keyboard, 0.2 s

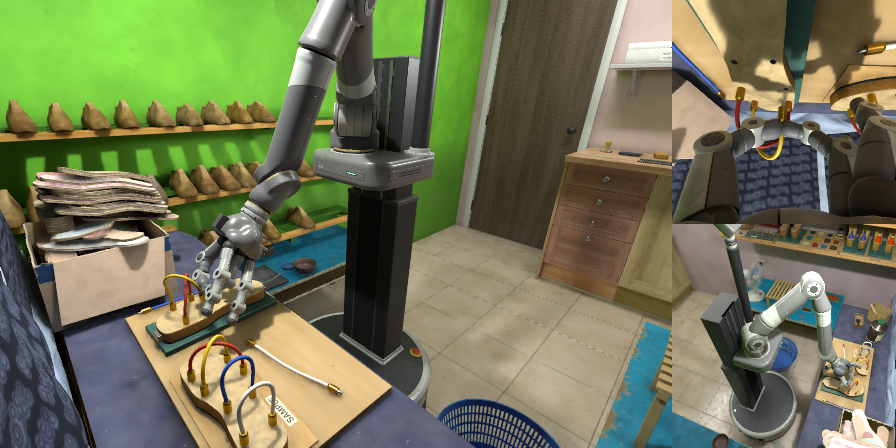R -264 389 621, -51 74 -45, 66 0 -75, 0, tips 0 -13 160, 30 94 176, 0 6 162, -30 95 177. Base. Camera 498, 1 36 93, 100 -3 0

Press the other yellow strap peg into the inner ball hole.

> f6
